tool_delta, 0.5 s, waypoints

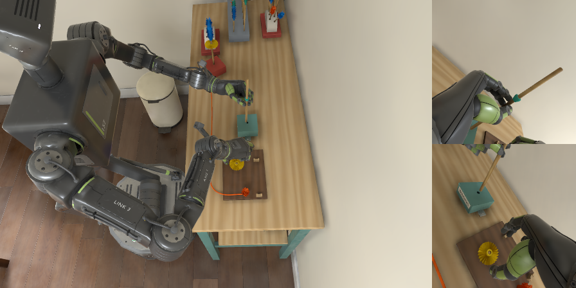R -2 978 487, 0 100 0, 86 0 51, 68, tips 15 5 124, 24 88 126, 6 89 125, -10 40 66, -21 39 60. L 40 881 654, 43 0 -90, -90 -1 -43, 4, tips 15 -37 124, 24 -56 126, 6 -55 125, -10 -42 56, -22 -42 51. Base. Camera 1056, -7 87 48, 100 8 0

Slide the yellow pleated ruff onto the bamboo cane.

R500501500500500500501t500500500i500500500m500500500r500500500l500500500 L491492495500500500497t501491498i499504499m500504499r500500500l500500500 B500500500
